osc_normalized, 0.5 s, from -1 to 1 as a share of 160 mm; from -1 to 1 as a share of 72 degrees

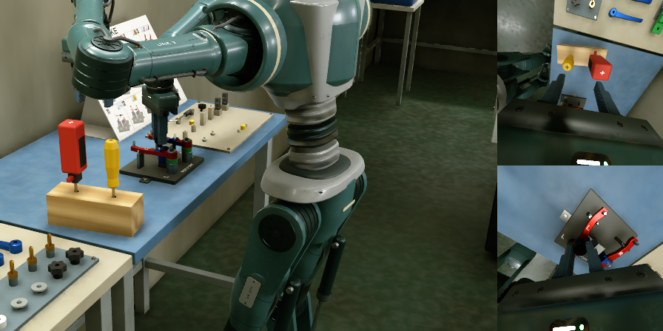R 367 45 91, 0 0 -100, 87 -49 0, 23. L 312 330 274, 0 0 -100, 99 17 0, 56. Base. Camera -663 1384 734, 46 -80 -39, -86 -52 4

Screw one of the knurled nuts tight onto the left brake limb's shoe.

[0.003, 0.001, -0.012, 0.000, -0.002, -0.240, 0.65, 0.000, 0.000, 0.000, 0.000, 0.000, 0.000, -0.01, 0.000, 0.000, 0.000]
